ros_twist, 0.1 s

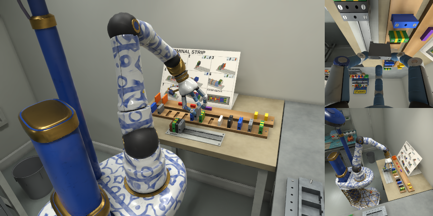R 450 86 117, 17 -44 -88, 96 -12 24, 42, tips 0 -34 147, 28 22 146, -16 9 142. Base. Camera -259 -495 675, 56 65 -51, 72 -68 -9

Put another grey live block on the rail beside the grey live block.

twist: {linear: {x: -0.152, y: 0.047, z: -0.076}, angular: {x: 0.00, y: 0.00, z: 0.00}}
gripper: {position: 0.028}
thumb: {thumb_x: 0.000, thumb_y: 0.000, thumb_z: 0.000}
index: {index_x: 0.000, index_y: 0.000, index_z: 0.000}
middle: {middle_x: 0.000, middle_y: 0.000, middle_z: 0.000}
cmd_vel: {linear: {x: 0.000, y: 0.000}, angular: {z: 0.00}}
